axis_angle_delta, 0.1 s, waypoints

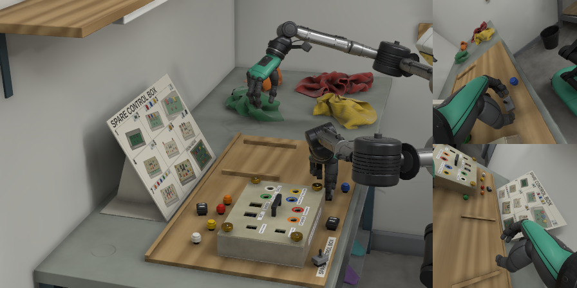R 662 -198 185, 0 -1 -100, 54 84 -1, 37, tips 15 21 124, 23 72 125, 6 73 125, -10 40 66, -21 39 60. L 421 47 40, -1 0 -100, -7 100 0, 43, tips 15 -17 124, 23 -76 125, 6 -76 125, -10 -40 66, -21 -39 60. Base. Camera 162 1782 898, 29 -88 -38, -95 -31 -2

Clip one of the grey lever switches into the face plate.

right position: 0.0 0.1 0.0; rotation: -0.06 -0.18 -0.98 0.3; gripper: 3.7; thumb: 0.0 0.0 0.0; index: 0.0 0.0 0.0; middle: 0.0 0.1 0.0; ring: 0.0 0.0 0.0; little: 0.0 0.0 -0.1
left position: 0.1 0.0 -0.6; rotation: -0.67 -0.24 -0.70 0.5; gripper: 4.3; thumb: 0.0 0.0 0.0; ring: 0.0 0.0 0.0; little: 0.0 0.0 -0.1
base: 0.0 0.0 0.0
